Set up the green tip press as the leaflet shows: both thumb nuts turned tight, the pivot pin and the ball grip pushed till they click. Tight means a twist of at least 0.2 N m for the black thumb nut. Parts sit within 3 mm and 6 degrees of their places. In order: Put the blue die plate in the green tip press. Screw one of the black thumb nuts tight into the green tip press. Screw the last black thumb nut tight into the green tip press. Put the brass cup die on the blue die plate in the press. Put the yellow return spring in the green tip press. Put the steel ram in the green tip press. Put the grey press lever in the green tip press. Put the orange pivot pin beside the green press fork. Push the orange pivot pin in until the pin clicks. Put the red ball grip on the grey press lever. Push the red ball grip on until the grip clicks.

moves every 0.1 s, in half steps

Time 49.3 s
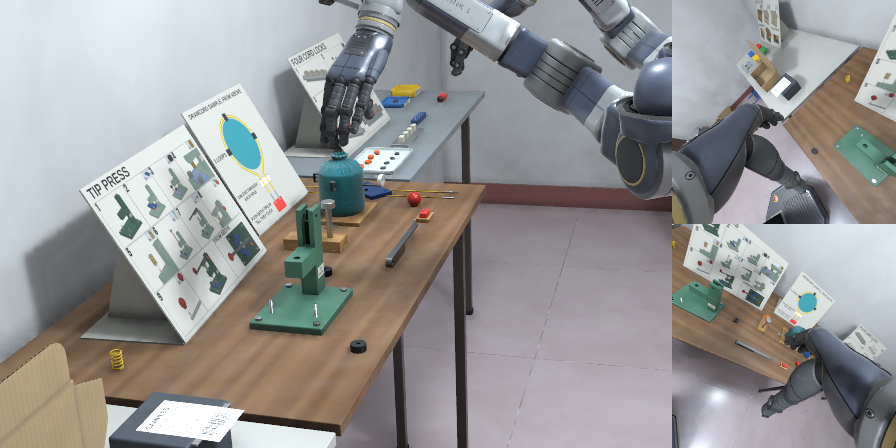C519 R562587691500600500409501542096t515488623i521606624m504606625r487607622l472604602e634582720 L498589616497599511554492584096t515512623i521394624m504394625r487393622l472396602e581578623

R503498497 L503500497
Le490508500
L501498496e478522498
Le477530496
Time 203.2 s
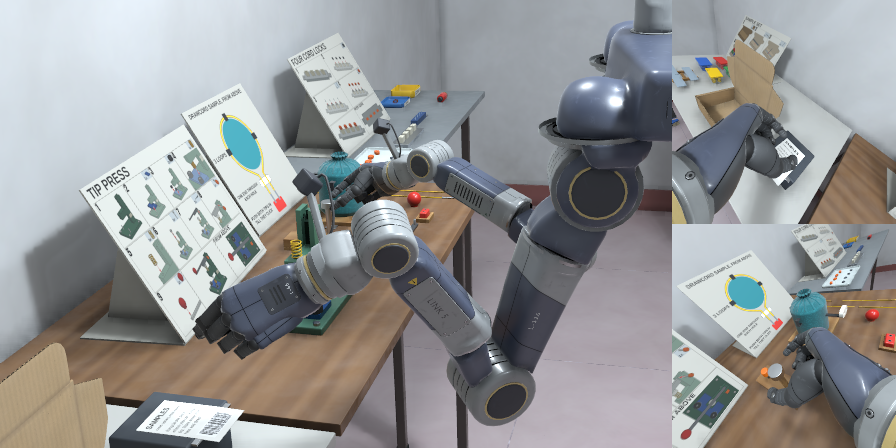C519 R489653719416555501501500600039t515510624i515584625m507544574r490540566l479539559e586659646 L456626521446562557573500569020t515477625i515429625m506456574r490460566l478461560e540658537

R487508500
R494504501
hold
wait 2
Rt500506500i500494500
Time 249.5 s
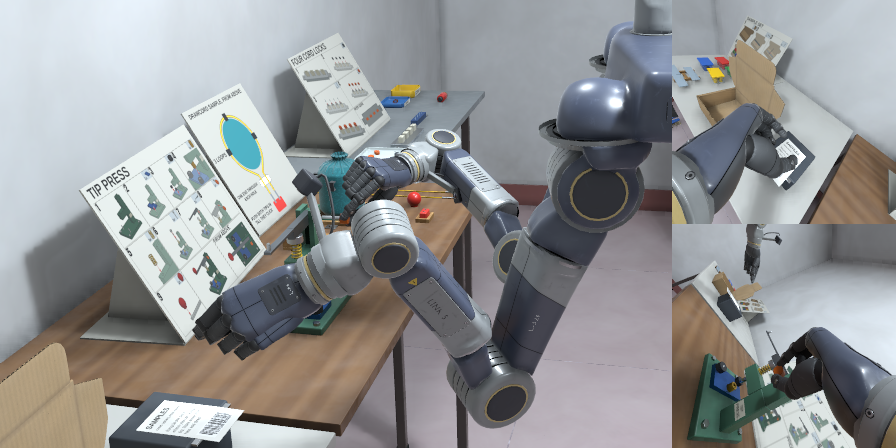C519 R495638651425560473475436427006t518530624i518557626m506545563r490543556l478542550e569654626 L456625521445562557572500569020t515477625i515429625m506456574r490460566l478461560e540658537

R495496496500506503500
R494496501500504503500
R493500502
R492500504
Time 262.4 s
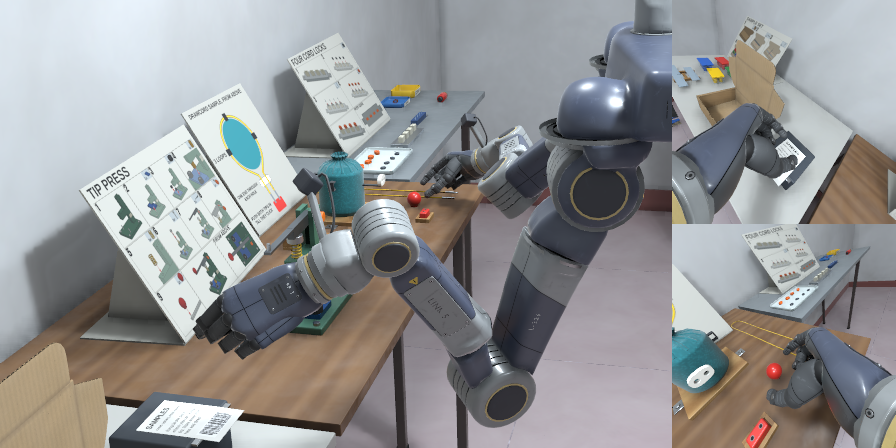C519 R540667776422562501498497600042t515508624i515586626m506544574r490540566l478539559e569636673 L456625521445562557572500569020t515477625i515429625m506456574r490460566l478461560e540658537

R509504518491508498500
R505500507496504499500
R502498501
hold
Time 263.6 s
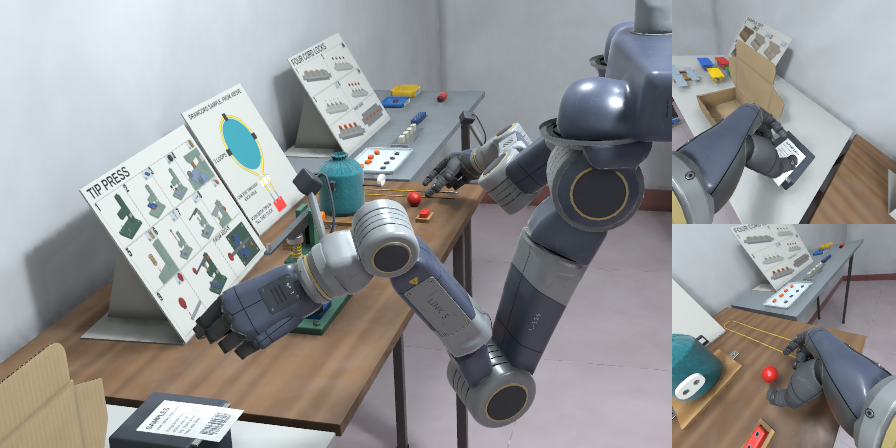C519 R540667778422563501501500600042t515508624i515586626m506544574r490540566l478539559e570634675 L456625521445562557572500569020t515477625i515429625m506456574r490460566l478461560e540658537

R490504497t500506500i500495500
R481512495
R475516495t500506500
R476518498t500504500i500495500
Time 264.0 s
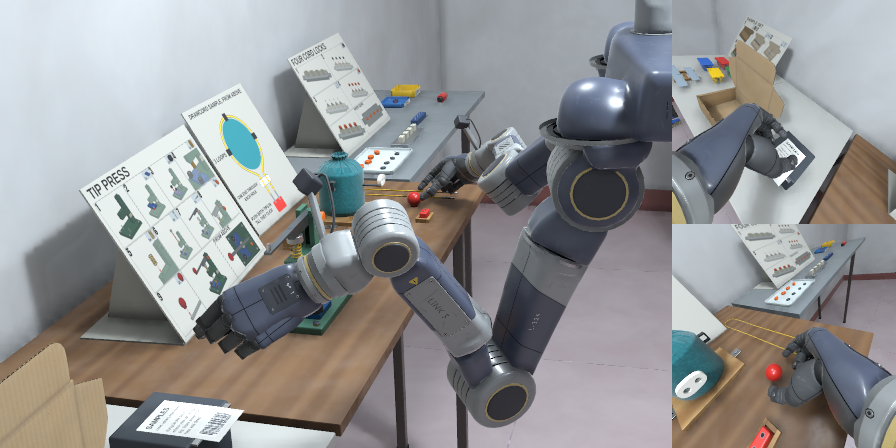C519 R537670777422563501501500600035t515513624i515581626m506544574r490540566l478539559e569635674 L456625521445562557572500569020t515477625i515429625m506456574r490460566l478461560e540658537

R478514498t500503500i500495500
R486508499t500503500i500495500
R494504498t500503500i500495500
Rt500504500i500495500
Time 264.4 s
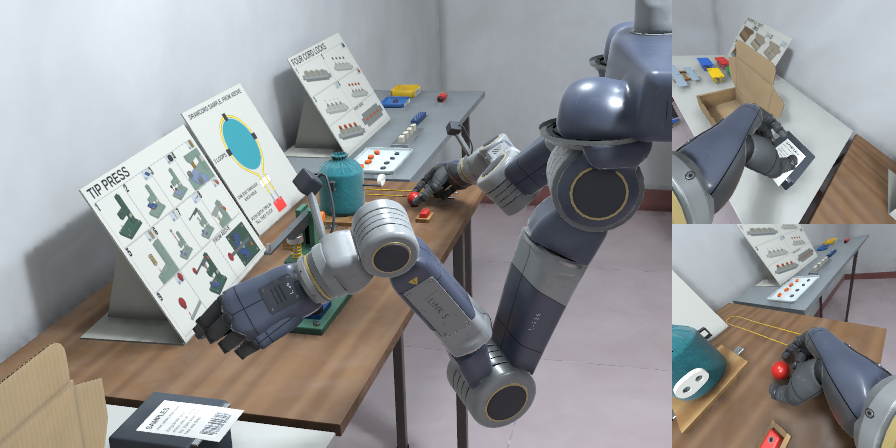C519 R533673777422563501501500600028t515517624i515575626m506544574r490540566l478539559e569635674 L456625521445562557572500569020t515477625i515429625m506456574r490460566l478461560e540658537

Rt500504500i500495500
Rt500504500i500495500
Rt500503500i500495500
Rt500504500i500495500
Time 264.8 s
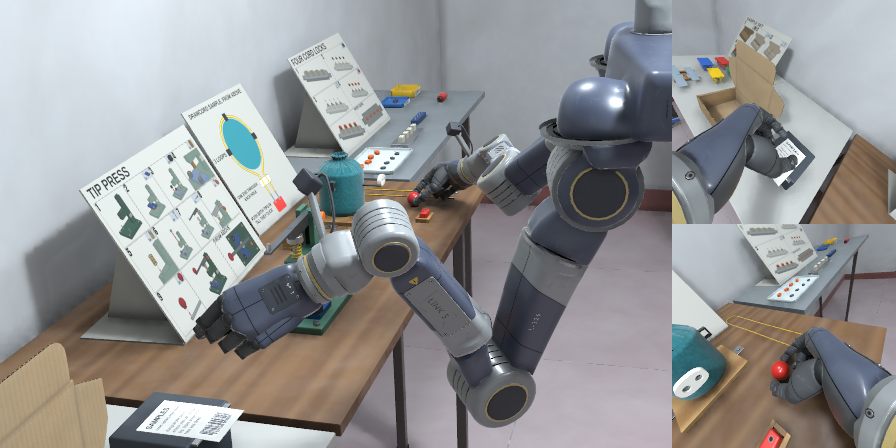C519 R533673777422563501501500600021t515521624i515570626m506544574r490540566l478539559e569635674 L456625521445562557572500569020t515477625i515429625m506456574r490460566l478461560e540658537

Ri500494500
Rt500504500i500494500
Rt500502500i500497499
Rt500509498i501491497m500500498r500501498l501500499
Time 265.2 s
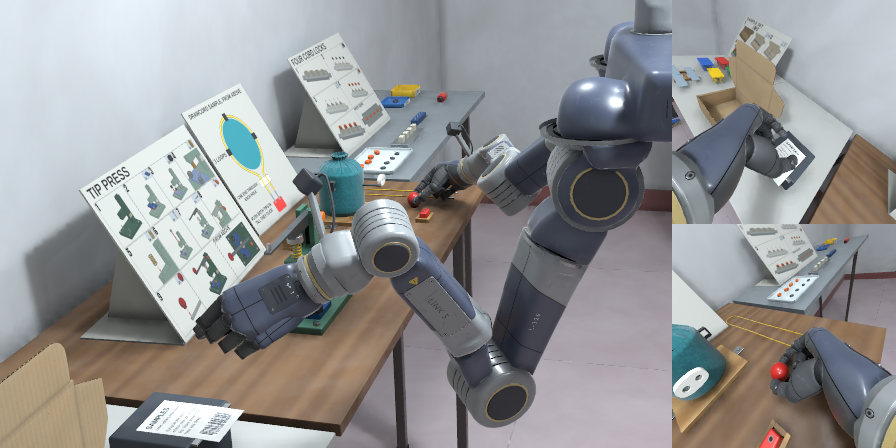C519 R533673777422563501501500600017t515522624i515566626m506544574r490540566l478539559e569635674 L456625521445562557572500569020t515477625i515429625m506456574r490460566l478461560e540658537

Rt501515496i502486495m500500497r500500497l501500497
Rt501518496i502484495m500500497
Rt501518496i502484495m500500497r500500497
Rm500500497r500500497l501500498
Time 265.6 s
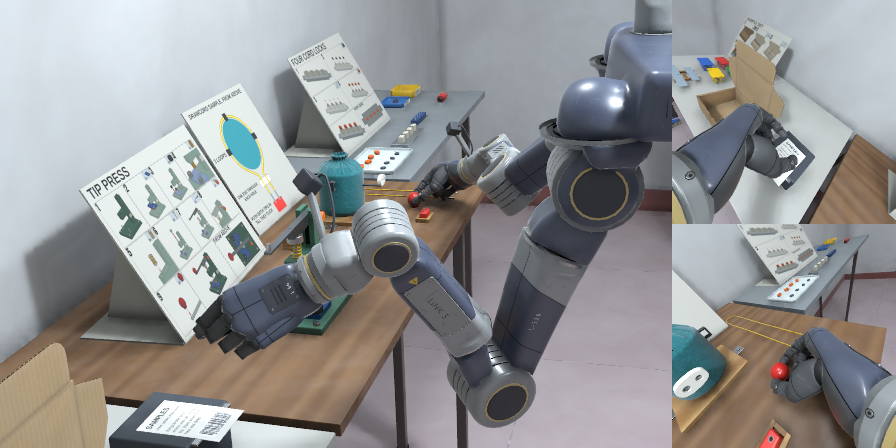C519 R533673777422563501501500600015t515524624i515564625m506544572r490540563l479539557e569635674 L456625521445562557572500569020t515477625i515429625m506456574r490460566l478461560e540658537

Rm500500497r500500497l501501498
Rm500500497r500500497l500501498
Rm500500497r500500497l500500498
Rm500500497l500500498
Rm500500497r500501498l500501498
hold
Rm500501497r500501499l500501499
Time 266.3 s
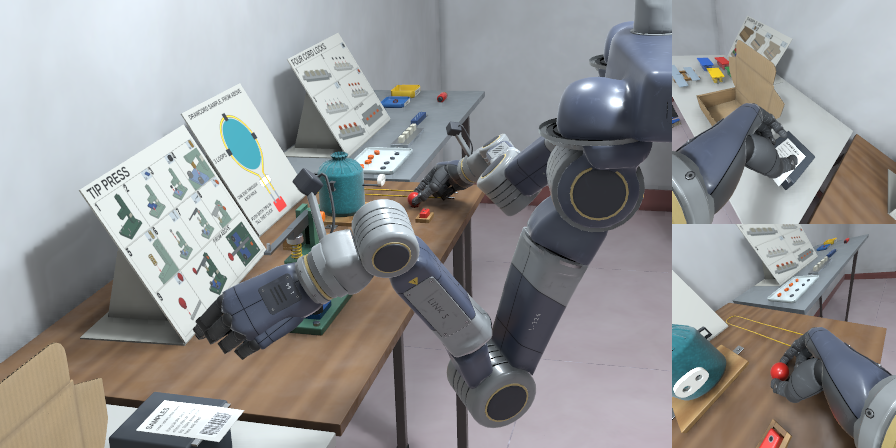C519 R533673777422563501501500600015t515524624i515564625m507544565r491541558l479541552e569635674 L456625521445562557572500569020t515477625i515429625m506456574r490460566l478461560e540658537

R501496498r499501499l500501499
R501486498
R500474490
R495468456500492500500r500501499
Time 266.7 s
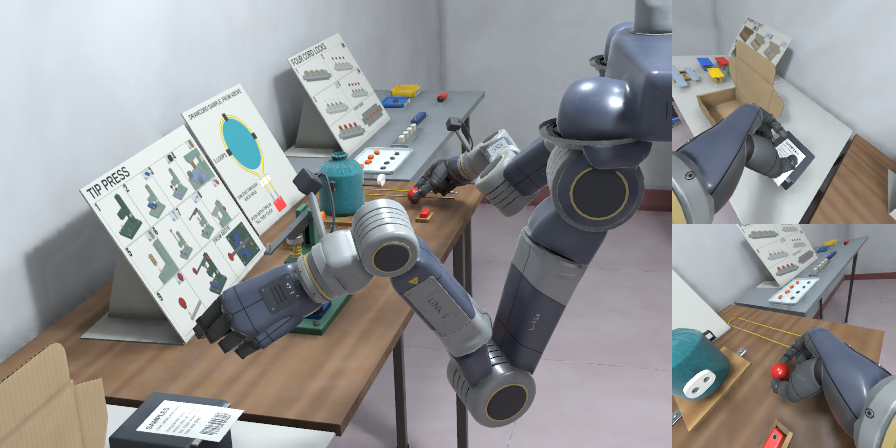C519 R533669775422563500500500600016t515524624i515564625m507545563r490541557l478542551e568635673 L456625521445562557572500569020t515477625i515429625m506456574r490460566l478461560e540658537

R489470423500486500500e474522447
R485474405500484500500e475528436
R485476399500482500500e484530435
R485478399499480502500e491530435
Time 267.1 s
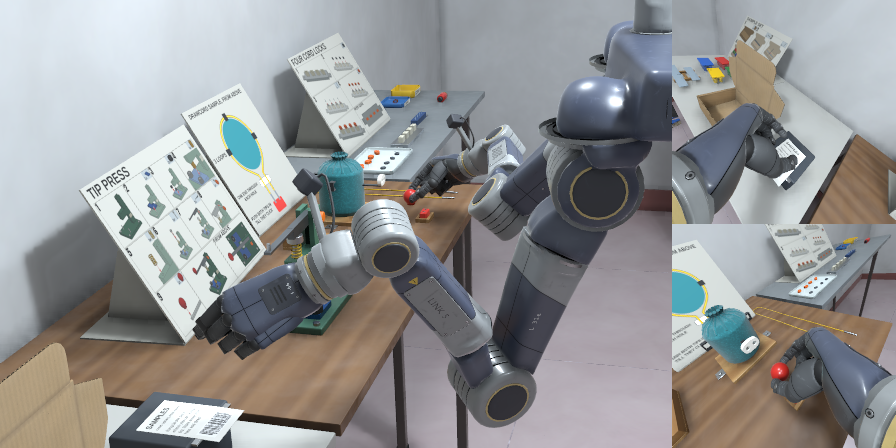C519 R529664755423563491488500599016t515524624i515564625m507545563r490542556l478542551e563641659 L456625521445562557572500569020t515477625i515429625m506456574r490460566l478461560e540658537

R484478401499480502500
R484478401499482502500
R485476399499482502500
R485478399500480500500
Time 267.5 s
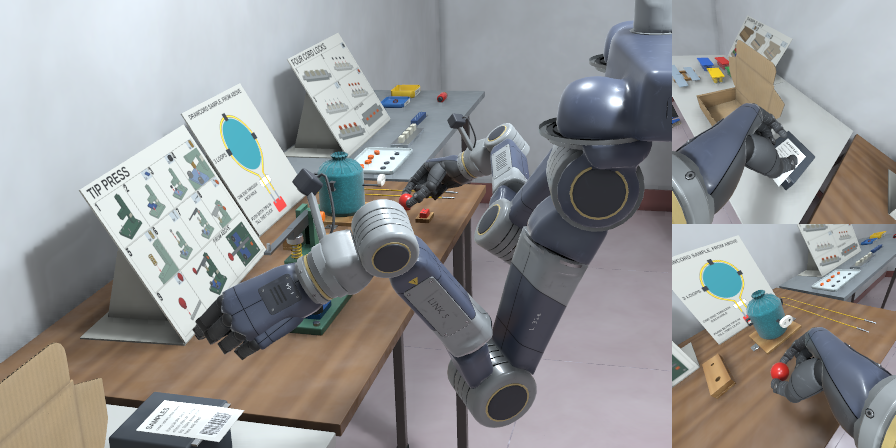C519 R526659735424563482477500597016t515524624i515564625m507545563r490542556l478542551e564648645 L456625521445562557572500569020t515477625i515429625m506456574r490460566l478461560e540658537

R484478401500480500500e512522445
R484478401499480502500e515520445
R485478399499480502500e521520447
R485478399499480502500
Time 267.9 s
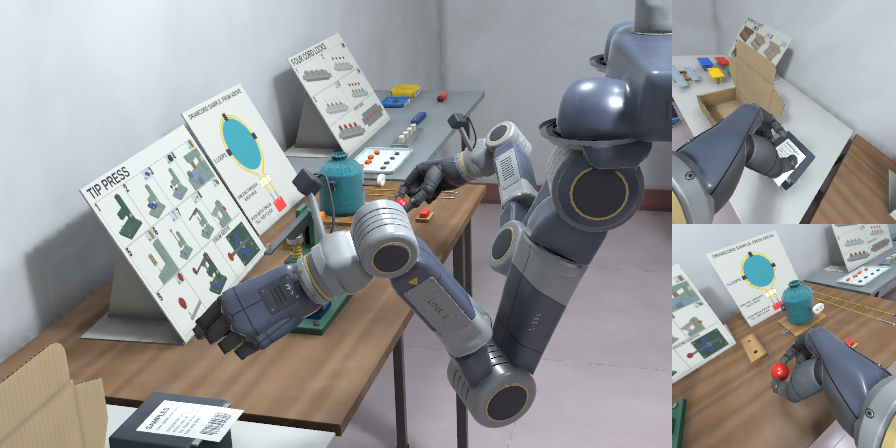C519 R522654710428563471462499592016t515524624i515564625m507545563r490542556l478542551e568653632 L456625521445562557572500569020t515477625i515429625m506456574r490460566l478461560e540658537

R484478401499482502500
R484478401500482500500
R484478401498480499500
R485478402497480500500e535512461
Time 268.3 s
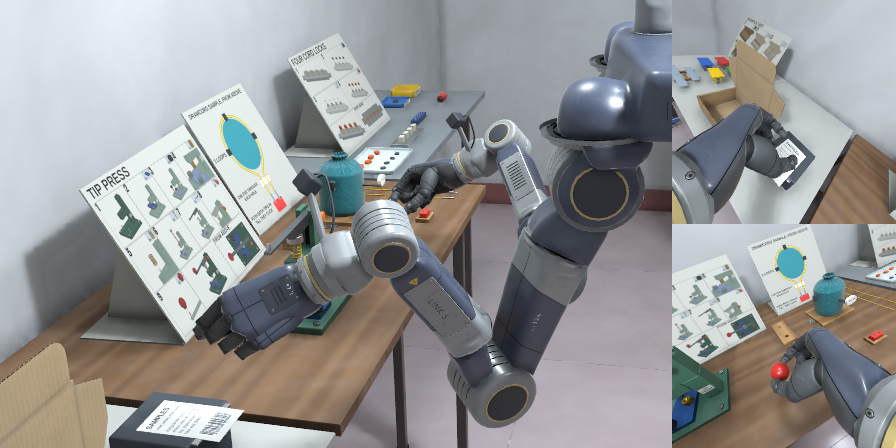C519 R518649688433563461450500586016t515524624i515564625m507545563r490542556l478542551e576657622 L456625521445562557572500569020t515477625i515429625m506456574r490460566l478461560e540658537

R485478402499482502500e538512464
R482476402500482500500e540512468
R480476402500482500500e537508474
R473476405499484502500e529504475
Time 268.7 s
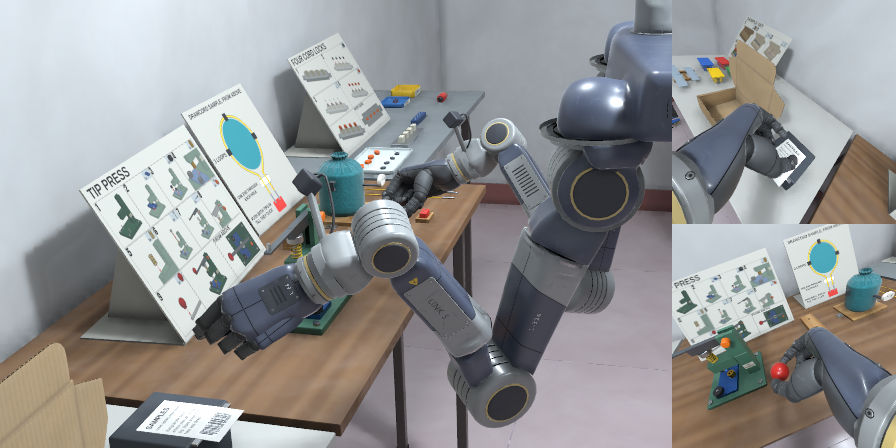C519 R513644666438563453439500579016t515524624i515564625m507545563r490542556l478542551e585660614 L456625521445562557572500569020t515477625i515429625m506456574r490460566l478461560e540658537

R464476408500488500500
R452474414500490500500
R444472420499492502500
R436470426
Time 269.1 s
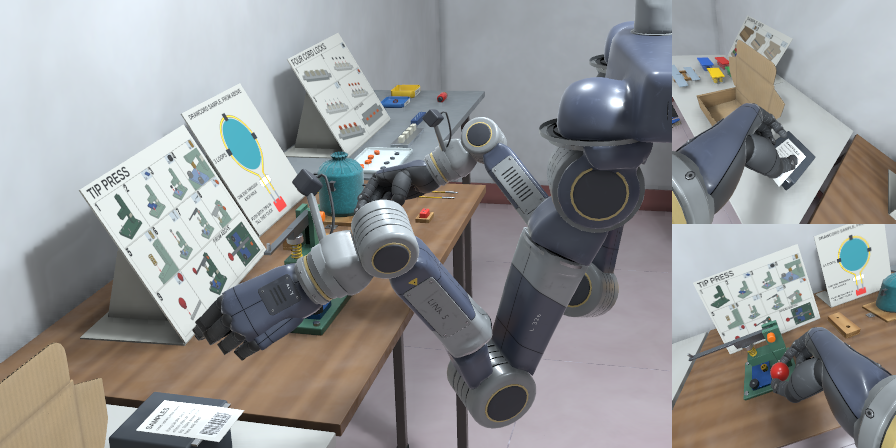C519 R502639647441563449434500575016t515524624i515564625m507545563r490542556l478542551e586659608 L456626521445562557572500569020t515477625i515429625m506456574r490460566l478461560e540658537

R431470430
R430470431e460466457
R431470433500500500500
R430470431
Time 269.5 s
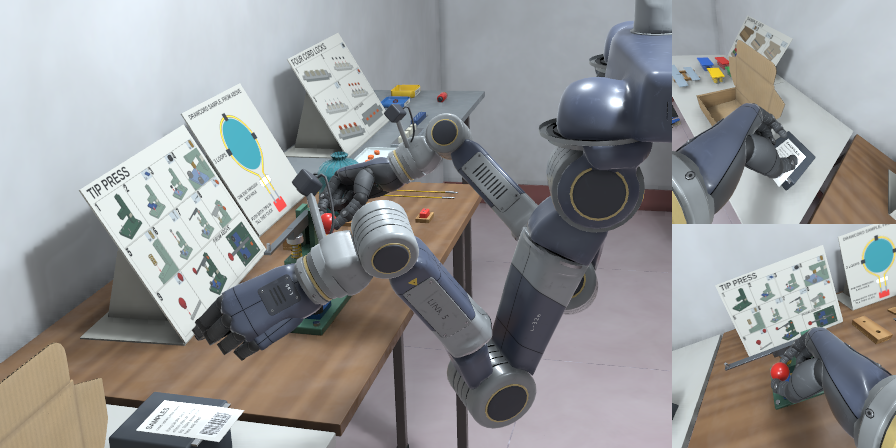C519 R486632632442563448434500575016t515524624i515564625m507545563r490542556l478542551e578652599 L456626520445562557572500569020t515477625i515429625m506456574r490460566l478461560e540658537

R431472435
R439474442
R450478454
R467484468
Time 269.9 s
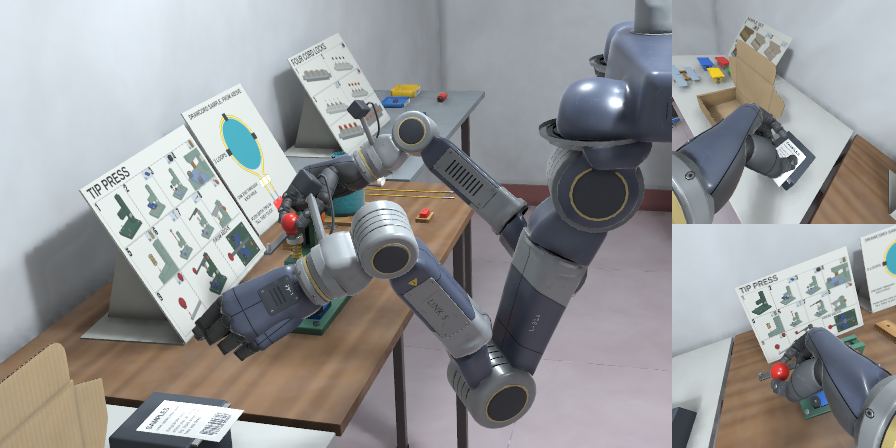C519 R472627620442563448434500575016t515524624i515564625m507545563r490542556l478542551e572645593 L456626520445561557572500569020t515477625i515429625m506456574r490460566l478461560e540658537

R480490481
R492494491
hold
hold
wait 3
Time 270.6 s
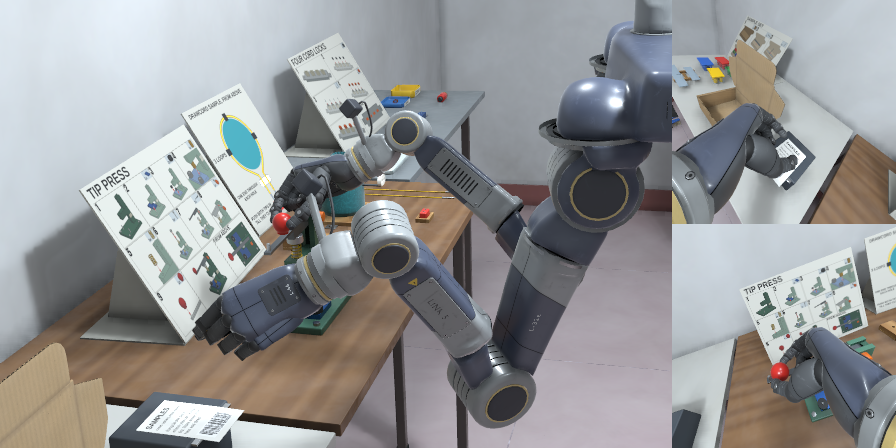C519 R470626618442563449434500575016t515524624i515564625m507545563r490542556l478542551e570644592 L456626520445561557572500569020t515477625i515429625m506456574r490460566l478461560e540658537

hold
R503500505
hold
hold
hold
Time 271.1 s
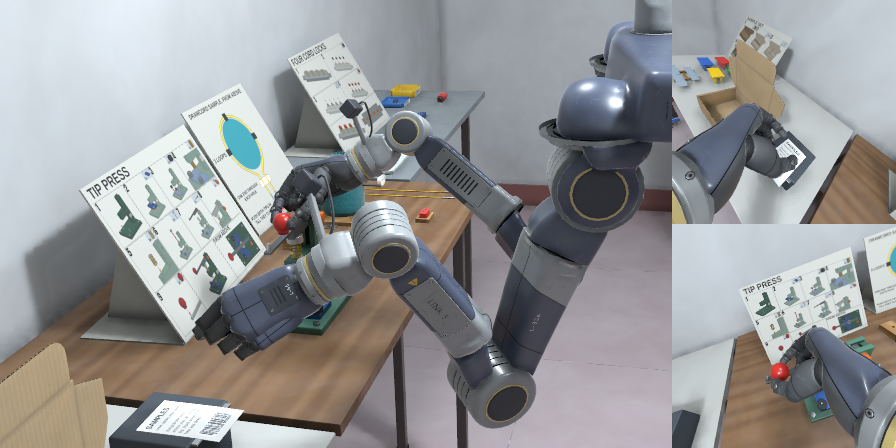C519 R471626619442563449434500575016t515524624i515564625m507545563r490542556l478542551e570644592 L456626520445561557572500569020t515477625i515429625m506456574r490460566l478461560e540658537

R500500497
R495500493t501518495i503485496r500501499
R492500488
R489500485
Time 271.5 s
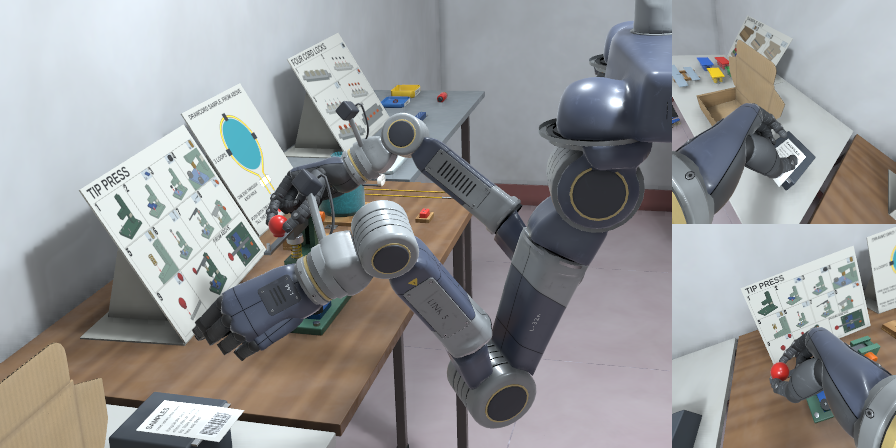C519 R469627616442563449434500575015t514525624i516565625m507545563r490543556l478542551e570643592 L456626520445561557572500569020t515477625i515429625m506456574r490460566l478461560e540658537

R487502484
R489502485e496490489
R490500487e498490490
R493500489
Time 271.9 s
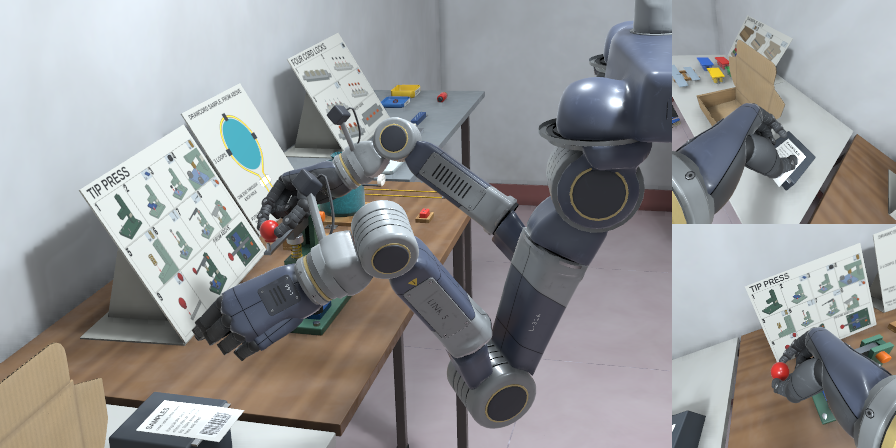C519 R466627613442563448434500575015t514525624i516565626m507545563r490543556l478542551e570642590 L456625520445561557572500569020t515477625i515429625m506456574r490460566l478461560e540658537

R497500495
R497500497
hold
hold
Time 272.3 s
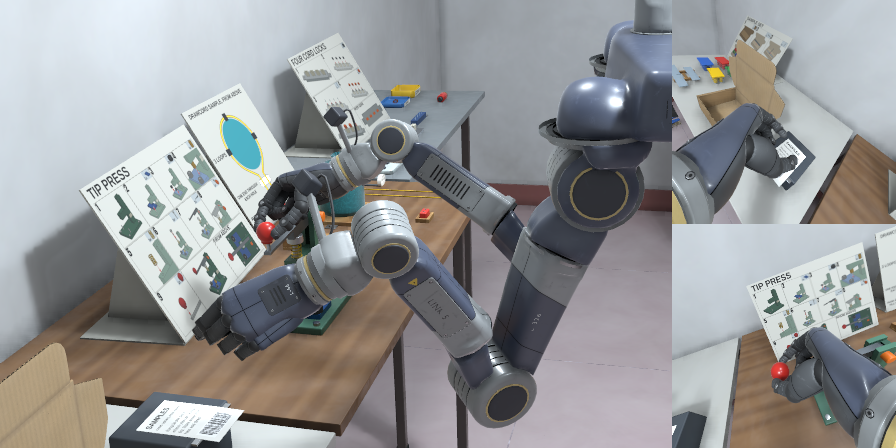C519 R465628612442563449434500575015t514525624i516565626m507545563r490543556l478542551e570642590 L456626520445561557572500569020t515477625i515429625m506456574r490460566l478461560e540658537

R504498501t503517495i501484495
hold
hold
hold
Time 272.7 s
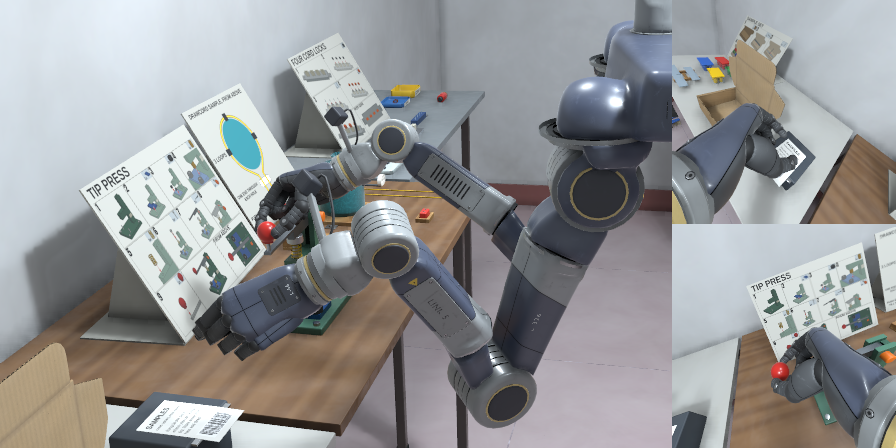C519 R465628612442563449434500575015t515525624i515565625m507545563r490543556l478542551e570642590 L456626520445561557572500569020t515477625i515429625m506456574r490460566l478461560e540658537

hold
R502502501
R502506501
R503508503
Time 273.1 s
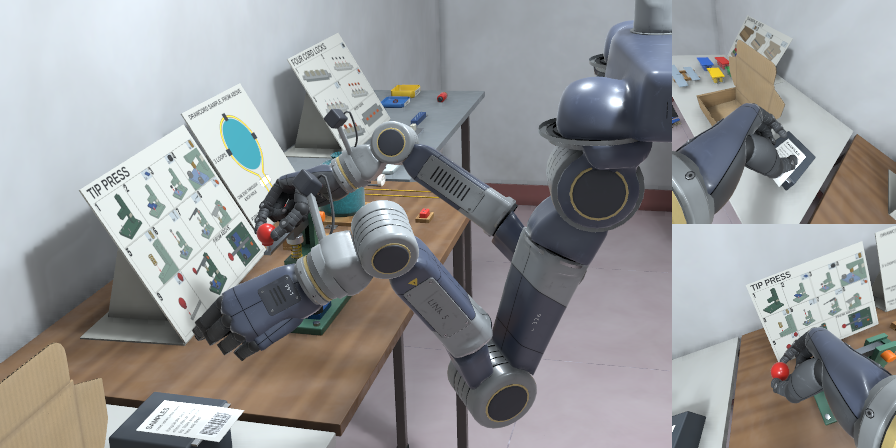C519 R465629612442563449434500575015t515525624i515565625m507545563r490543556l478542551e570642590 L456626520445561557572500569020t515477625i515429625m506456574r490460566l478461560e540658537

R504506501
R503506500
R502506501
R502506501
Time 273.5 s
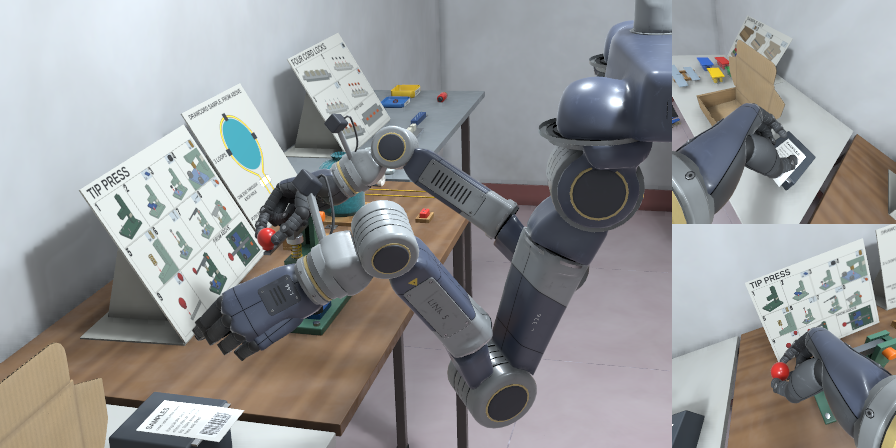C519 R465630612442563448434500575015t515525624i515565625m507545563r490543556l478542551e571643591 L456626520445561557572500569020t515477625i515429625m506456574r490460566l478461560e540658537

R503506503
hold
hold
hold
R503500500t500509498i501492498
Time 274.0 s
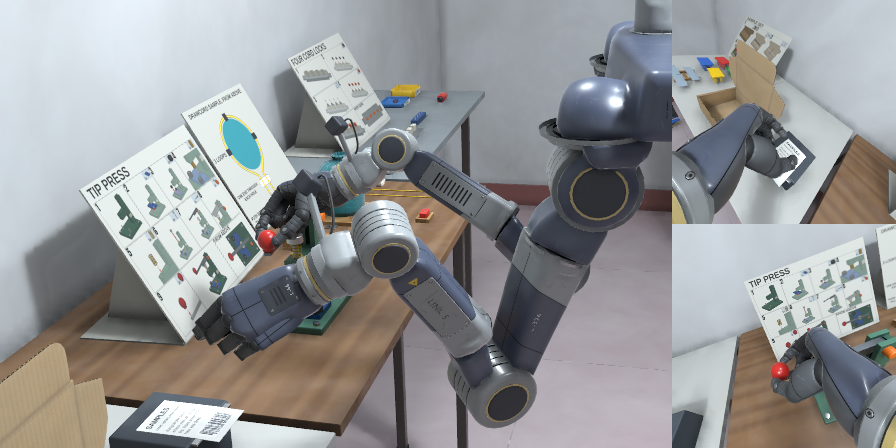C519 R465631612442563449434500575015t516525624i515565625m507545563r490543556l478542551e572644591 L456626520445561557572500569020t515477625i515429625m506456574r490460566l478461560e540658537

Rt500499500i500499500
Rt500499500i500502500
Rt500497500i500503500
Rt500497500i500504500
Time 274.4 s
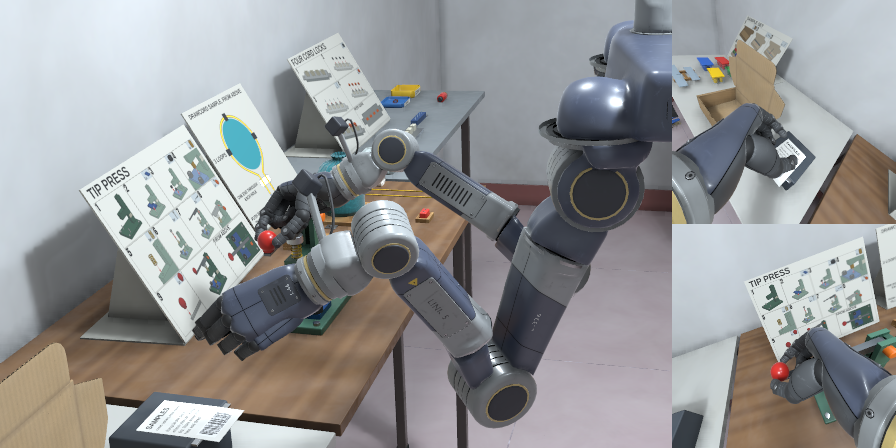C519 R465631612442563449434500575018t516523624i515567626m507545563r490543556l478542551e572644591 L456626520445561557572500569020t515477625i515429625m506456574r490460566l478461560e540658537

Rt500497500
Rt500499500i500504500m500499503r500499502l500499501
Rt500501500m500498507r500498506l500500503
Rm500498507r500499504l501498504
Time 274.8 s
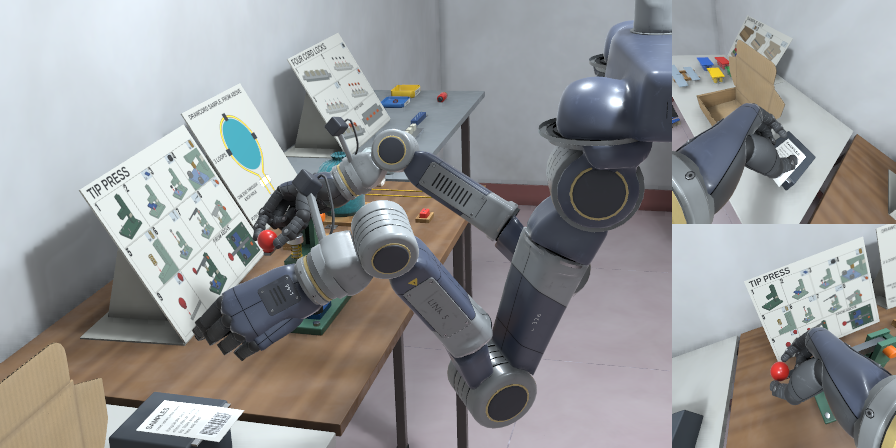C519 R465631612442563449434500575022t515520624i515572626m507544566r490541558l478541552e572644591 L456626520445561557572500569020t515477625i515429625m506456574r490460566l478461560e540658537

Rm500499507r500499503l501498506
R504494501m499500505r500499505
R508486499l500499504
R510480498r500500504
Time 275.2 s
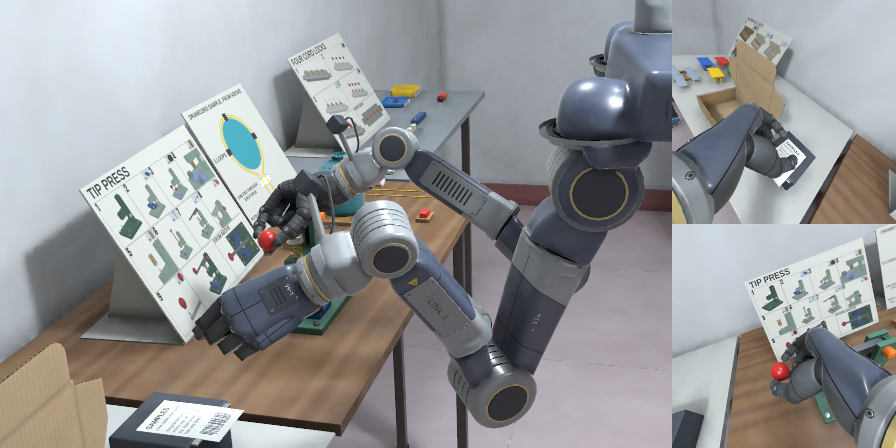C519 R465630612442563449434500575021t516521624i515573626m506543573r490540564l479539558e572643591 L456626520445562557572500569020t515477625i515429625m506456574r490460566l478461560e540658537

R507476498m500501501
R503476500
R502480501r500500501
R502486501
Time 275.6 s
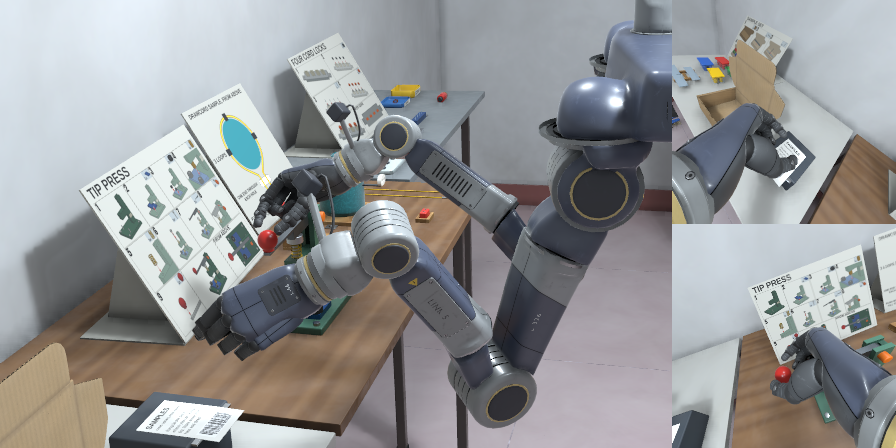C519 R466626612442563449434500575022t516521624i515573626m506543574r490540566l479539559e570641589 L456626520445561557572500569020t515477625i515429625m506456574r490460566l478461560e540658537

hold
hold
hold
Rt499504501i500494500
hold
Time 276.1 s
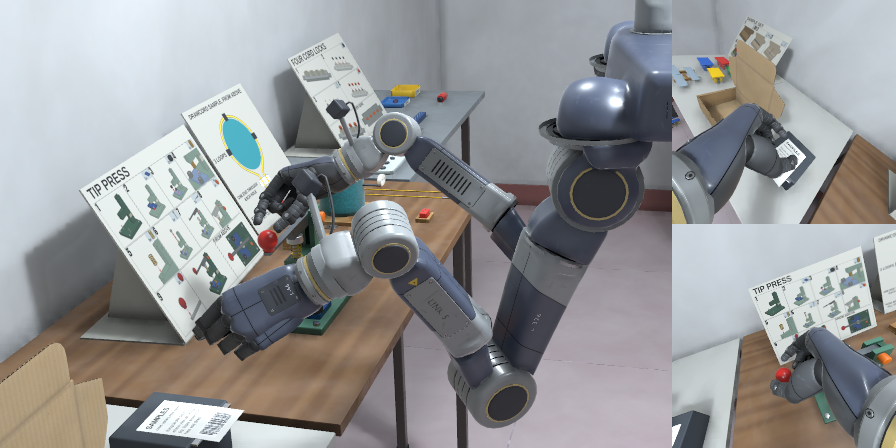C519 R466625612442563449434500575021t515522624i515572626m506544574r490540566l479539559e569641589 L456626520445561557572500569020t515477625i515429625m506456574r490460566l478461560e540658537

Rt500504500i500494500
Rt500506500i500494500
Rt500506500i500494500
Rt500505500i500494500
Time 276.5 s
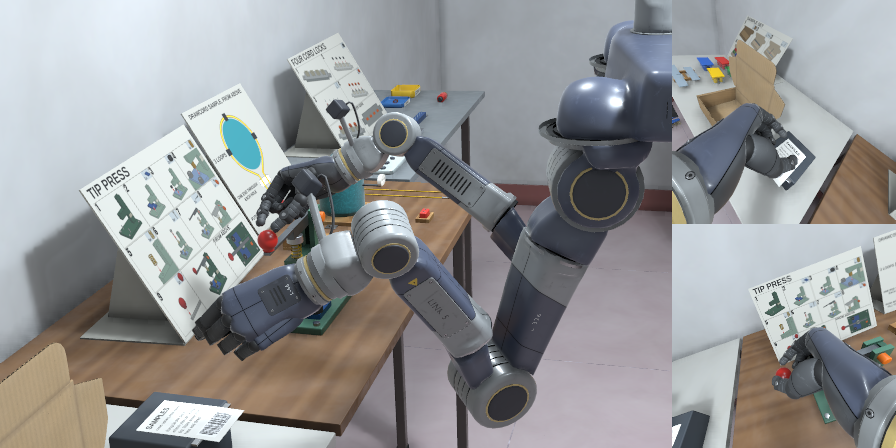C519 R466625612442563449434500575009t515529625i515563626m506544574r490540566l479539559e569641589 L456626520445561557572500569020t515477625i515429625m506456574r490460566l478461560e540658537

Rt500505500i501493500
Rt500505500i501494500
Rt500505500
Rt500502499i500497499
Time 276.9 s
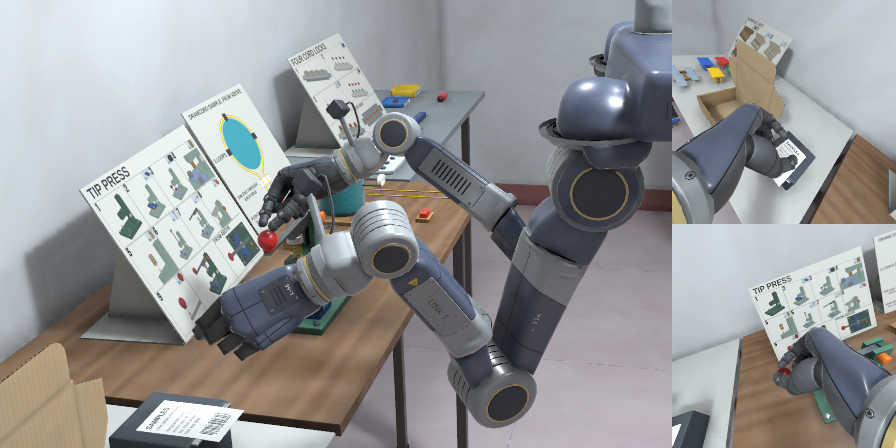C519 R466625612442563449434500575000t515535625i516557626m506544574r490540566l479539559e569641589 L456626520445561557572500569020t515477625i515429625m506456574r490460566l478461560e540658537

Rt501506498i501494498r500500499
Rt500502500i500499500r499500500
hold
Rt499500501i499503501
hold
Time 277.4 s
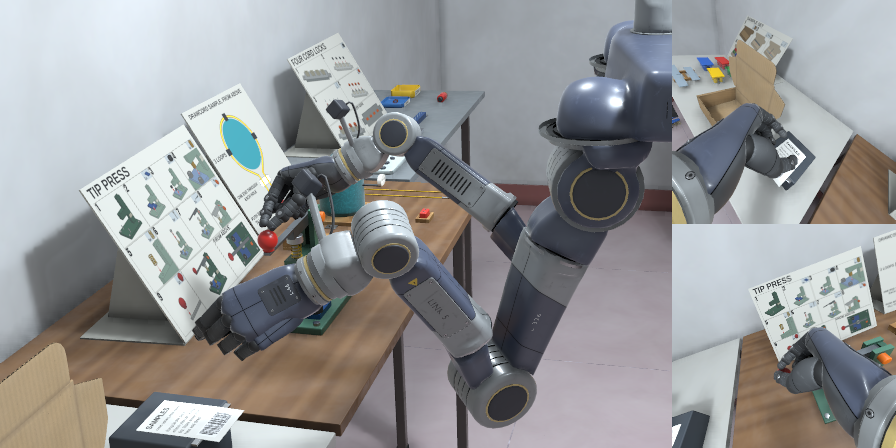C519 R466625612442563449434500575000t515537625i516555626m506544574r489540566l478539559e569641589 L456626520445561557572500569020t515477625i515429625m506456574r490460566l478461560e540658537

Rr501500500
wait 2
R503502503
R503506503
R504512501
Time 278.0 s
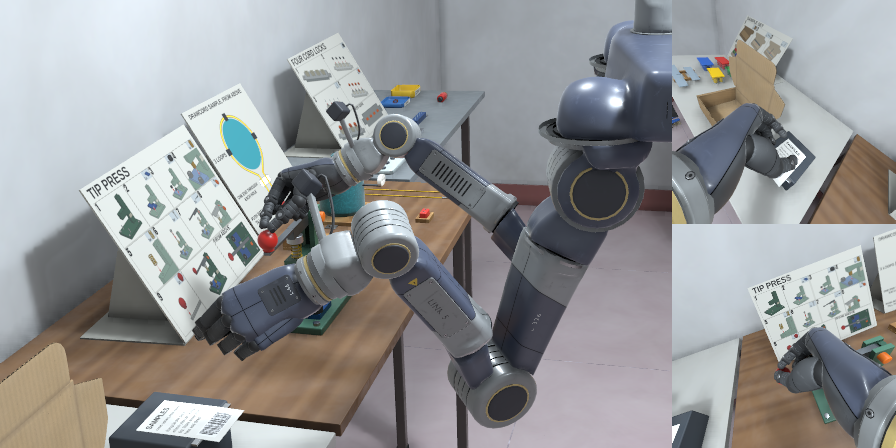C519 R466626612441563449434500575000t515538625i516556626m506544574r490540566l479539559e570641590 L456626520445561557572500569020t515477625i515429625m506456574r490460566l478461560e540658537

R503514500
R502514501
R502516501
R503520500
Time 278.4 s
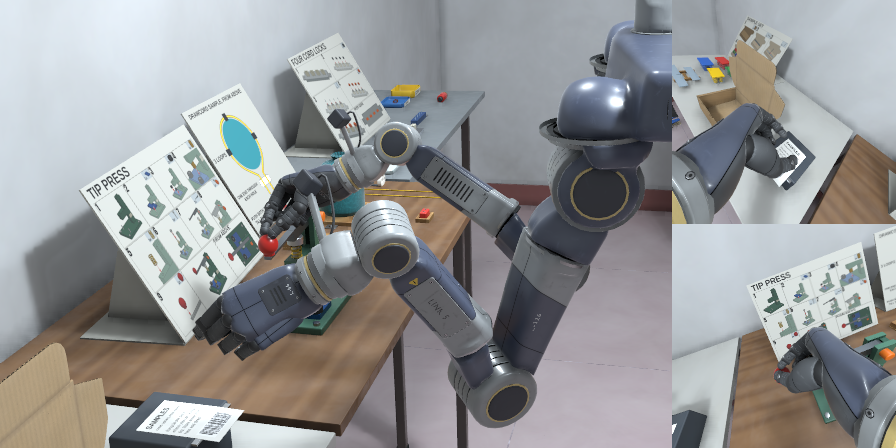C519 R466629612441562449434499575000t515538625i516556626m506544574r490540566l479539559e571643590 L456625520445561557572500569020t515477625i515429625m506456574r490460566l478461560e540658537

R503522500
R503524503
R503526503
R502528501
